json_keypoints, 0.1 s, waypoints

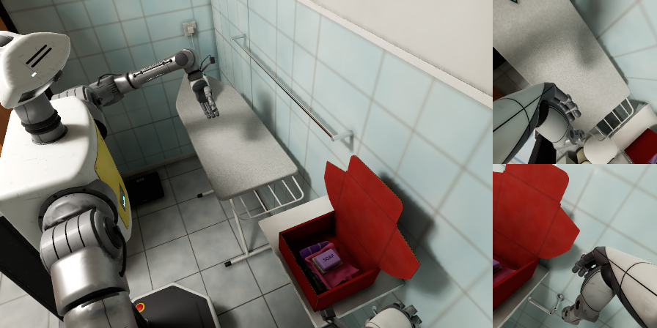R 629 -484 185, 30 16 -94, 95 5 31, 71, tips 12 9 134, 25 95 136, 6 97 135, -11 97 131. L 519 435 261, 3 -92 -40, -15 -40 90, 25, tips 15 -30 134, 25 -71 136, 7 -71 135, -11 -71 131. Base. Camera 262 -620 999, 24 67 -70, 92 -39 -6
{"right": {"points": [593.8, -502.5, 298.4, 586.2, -486.2, 171.3, 672.6, -481.5, 199.3], "thumb": [11.7, 8.7, 133.9], "index": [24.7, 95.1, 135.5], "middle": [6.0, 96.5, 135.0], "ring": [-11.2, 96.7, 131.3]}, "left": {"points": [515.2, 544.6, 308.5, 515.1, 425.7, 281.0, 521.9, 443.4, 240.6], "thumb": [15.2, -30.0, 134.3], "index": [24.6, -70.9, 135.6], "middle": [6.7, -70.9, 135.2], "ring": [-11.1, -71.5, 131.4]}, "base": [0.0, 0.0, 0.000]}

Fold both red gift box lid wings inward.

{"right": {"points": [599.2, -510.3, 301.4, 591.3, -486.0, 175.8, 677.5, -483.8, 203.4], "thumb": [11.1, 9.2, 133.8], "middle": [6.0, 95.3, 135.1], "ring": [-11.2, 95.1, 131.4]}, "left": {"points": [520.6, 520.9, 309.5, 521.4, 402.1, 281.1, 531.9, 420.6, 240.7], "thumb": [15.4, -29.9, 134.3], "index": [24.6, -71.5, 135.6], "middle": [6.7, -71.5, 135.2], "ring": [-11.1, -72.1, 131.3]}, "base": [0.5, -0.9, 0.000]}
